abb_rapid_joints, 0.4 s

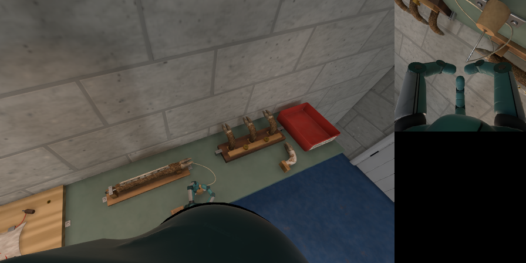R joints -71 -23 87 -83 -96 22, 359 94 113, 97 21 -10, -21 98 -2, 19, tips 0 -18 137, 15 9 137, -15 9 137. Torso joints 794. Base. Head 17 54. Camera 100 21 860, 56 17 -81, 30 -96 0
MoveAbsJ [-71.0,-22.7,87.3,-82.5,-96.4,21.6], vmax, fine, tool0;
g_MoveTo 18.9;
Set_thumb [0.0,-17.7,136.8];
Set_index [15.5,8.9,136.7];
Set_middle [-15.2,8.8,136.5];
Set_torso [794.2];
Set_base [0.0,0.0,0.0];
Set_head [17.2,53.9];

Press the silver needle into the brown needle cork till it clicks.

MoveAbsJ [-64.4,-18.8,106.4,-72.7,-104.8,-21.7], vmax, fine, tool0;
g_MoveTo 18.8;
Set_thumb [0.0,-17.3,137.0];
Set_index [14.9,8.6,136.6];
Set_middle [-15.2,8.4,136.5];
Set_base [-0.1,0.0,0.0];
